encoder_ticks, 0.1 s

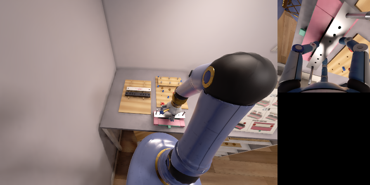R joints 1 12 -5 140 5 28 -10, 352 -27 48, 1 2 -100, 100 0 1, 66, tips 0 -22 146, 43 28 146, -42 29 146. Torso joints 595. Base. Head 5 52. Camera 16 157 702, 62 5 -79, 8 -100 0
2059,2183,1985,3639,2100,2366,1929,66,0,-22,146,43,28,146,-42,29,146,595,0,0,2048,2099,2636

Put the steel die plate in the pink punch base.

2061,2189,1987,3643,2102,2355,1926,51,0,-4,138,40,16,145,-39,16,145,595,0,0,2048,2099,2635
